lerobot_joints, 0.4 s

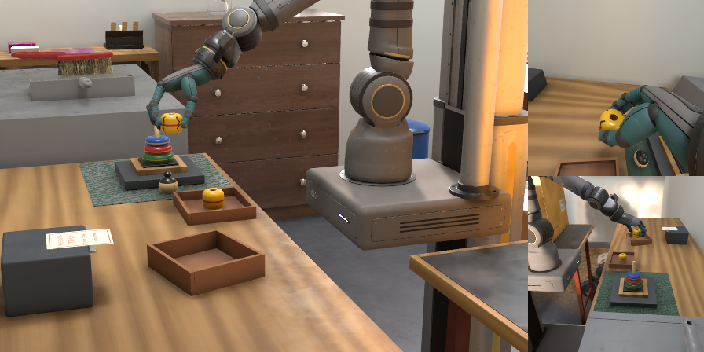R joints 10 -11 7 131 45 17 -4, 476 46 158, 24 51 -83, 90 -43 0, 30, tips 13 17 105, 20 59 105, 6 61 105. Torso joints 450. Base. Camera 727 1408 449, -28 -92 -27, -96 29 0
{"j1.pos": 9.8, "j2.pos": -10.8, "j3.pos": 6.5, "j4.pos": 131.0, "j5.pos": 45.1, "j6.pos": 16.5, "j7.pos": -4.2, "grip.pos": 37, "thumb_x.pos": 13.1, "thumb_y.pos": 17.3, "thumb_z.pos": 104.5, "index_x.pos": 20.4, "index_y.pos": 58.8, "index_z.pos": 105.3, "middle_x.pos": 5.9, "middle_y.pos": 60.8, "middle_z.pos": 105.3, "t1.pos": 450.1, "forward.pos": 0.0, "left.pos": 0.0, "turn_left.pos": 0.0}

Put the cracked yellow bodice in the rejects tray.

{"j1.pos": 11.9, "j2.pos": -4.0, "j3.pos": 27.3, "j4.pos": 127.1, "j5.pos": 25.8, "j6.pos": 8.4, "j7.pos": 22.4, "grip.pos": 18, "thumb_x.pos": 14.2, "thumb_y.pos": 39.1, "thumb_z.pos": 98.5, "index_x.pos": 19.0, "index_y.pos": 49.7, "index_z.pos": 103.1, "middle_x.pos": 5.3, "middle_y.pos": 49.5, "middle_z.pos": 101.9, "t1.pos": 450.1, "forward.pos": 0.1, "left.pos": 0.2, "turn_left.pos": 0.0}
